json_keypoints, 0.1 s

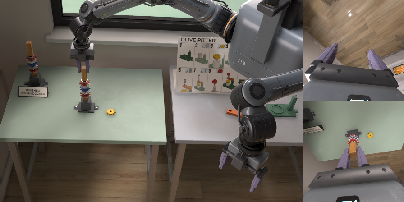R 478 -579 244, 0 0 -100, -71 70 0, 24. L 593 245 461, 0 0 -100, 0 100 0, 94. Base. Camera 1263 458 1390, -54 -44 -72, -69 72 7
{"right": {"points": [478.8, -578.7, 363.9, 494.2, -594.0, 243.9, 462.6, -563.1, 244.0]}, "left": {"points": [592.7, 245.1, 580.6, 592.8, 302.2, 460.6, 592.8, 188.2, 460.6]}, "base": [0.0, 0.0, 0.000]}

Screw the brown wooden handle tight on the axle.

{"right": {"points": [478.6, -578.6, 364.9, 499.6, -599.7, 244.8, 457.0, -557.2, 245.0]}, "left": {"points": [592.8, 244.9, 580.7, 593.0, 301.9, 460.6, 593.0, 187.9, 460.7]}}
